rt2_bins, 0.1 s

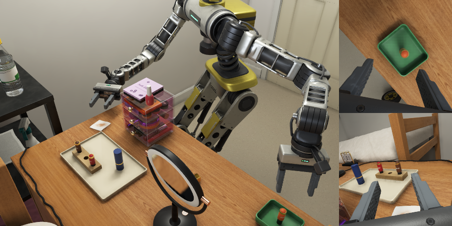R 549 111 90, 51 86 0, 86 -51 0, 51. L 104 729 130, 9 17 -98, 89 -45 0, 70. Base. Camera 576 1144 794, -23 -76 -60, -95 30 -1

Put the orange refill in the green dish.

0 128 128 128 128 128 128 138 122 125 134 128 128 128 81 128 128 128
